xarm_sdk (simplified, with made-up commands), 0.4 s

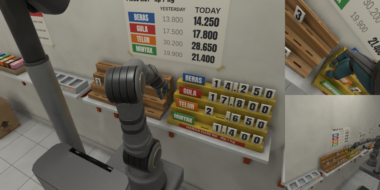R 425 110 1010, 5 -1 -100, 100 -6 5, 6, tips 13 26 105, 13 53 106, 6 37 62. Base. Camera -283 -259 1585, 67 46 -57, 51 -86 -9
arm.set_servo_cartesian([425.3, 110.3, 1009.5, 176.9, 0.2, 86.6])
arm.set_gripper_position(66)
arm.move_thumb(12.6, 25.8, 104.7)
arm.move_index(13.1, 52.6, 105.8)
arm.move_middle(5.6, 36.7, 61.9)
base.move(0.0, 0.0, 0.0)

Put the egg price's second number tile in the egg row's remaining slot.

arm.set_servo_cartesian([408.0, 221.2, 989.5, 176.6, -0.2, 86.6])
arm.move_index(13.1, 52.7, 105.8)
arm.move_middle(5.6, 36.6, 61.9)
base.move(0.0, -0.1, 0.0)
